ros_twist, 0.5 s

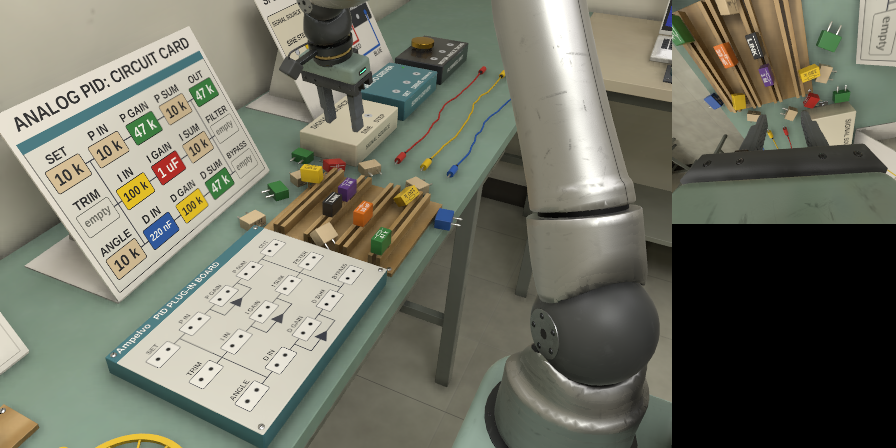R 500 -344 125, -6 -21 -98, 98 -18 -2, 48. Camera 51 510 587, 39 -72 -58, -88 -48 0

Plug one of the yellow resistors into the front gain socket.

twist: {linear: {x: 0.111, y: 0.032, z: -0.135}, angular: {x: -0.05, y: 0.14, z: 0.50}}
gripper: {position: 0.048}
